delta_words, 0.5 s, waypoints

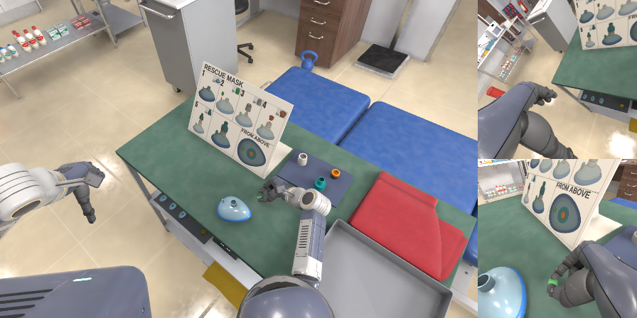R 36 861 501, -66 76 0, 1 0 100, 0, tips 15 34 124, 16 55 126, 6 44 64, -10 41 57, -22 41 52. L -365 557 336, 0 100 0, 16 0 -99, 96, tips 15 12 123, 21 -106 124, 4 -106 125, -13 -107 122, -28 -104 102. Base. Camera 888, -4 79 61, 100 5 0

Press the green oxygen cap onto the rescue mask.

R left 4 up 17 away 1 tipnear 7 cw 22 tipright 34 close 1t502512496i502488496m500501499r499502499l500501499 L left 1 near 1 tipaway 0 B500500500
